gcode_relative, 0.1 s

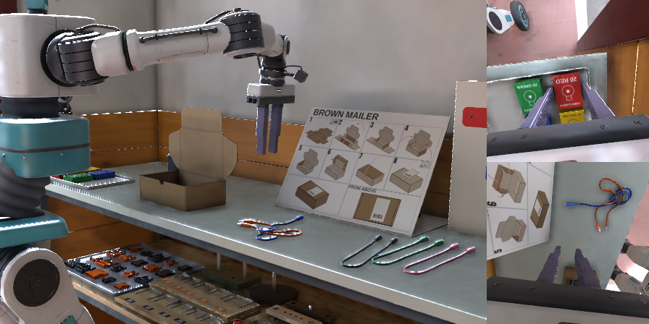R 551 -252 171, -1 8 -100, -100 -1 1, 32. L 395 537 25, 1 0 -100, -2 100 0, 64. Base. Camera -577 -1350 393, 68 72 -16, 72 -69 0

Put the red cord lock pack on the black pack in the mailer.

T2 G91 G1 X0.0 Y0.0 Z0.0 A0.0 B0.0 C0.0 S59.7
